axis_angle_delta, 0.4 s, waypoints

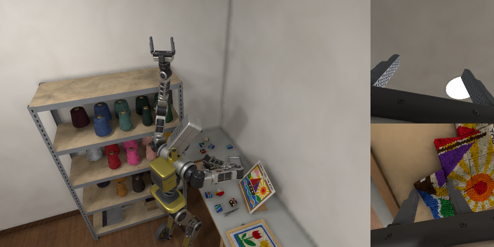R 366 -18 39, 24 13 -96, 85 -50 14, 50. L 110 143 1155, -9 -5 100, -58 81 -1, 110. Base. Camera -607 -902 1473, 52 63 -58, 76 -65 -3

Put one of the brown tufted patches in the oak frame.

right position: -0.1 0.0 -0.1; rotation: -0.59 -0.80 0.11 0.7; gripper: 6.5
left position: 0.0 0.0 0.0
base: 0.0 0.0 0.0
